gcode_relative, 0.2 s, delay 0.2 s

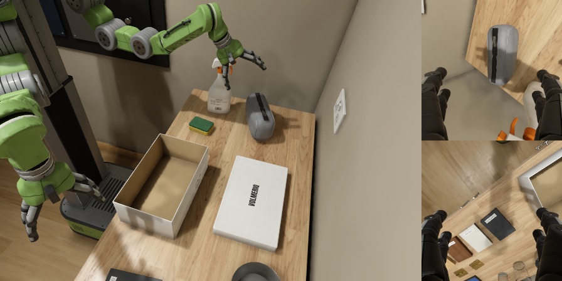R 490 -535 264, 0 0 -100, 56 83 0, 126, tips 18 -74 147, 18 74 147, -18 74 147, -18 -74 147. L 748 147 272, 52 22 -83, -77 -31 -56, 126, tips 18 74 147, 18 -74 147, -18 -74 147, -18 74 147. Camera 874 -745 818, -19 68 -71, 95 30 3

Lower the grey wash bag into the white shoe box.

T1 G91 G1 X-1.0 Y0.0 Z-17.2
T2 G91 G1 X0.3 Y0.7 Z-18.5
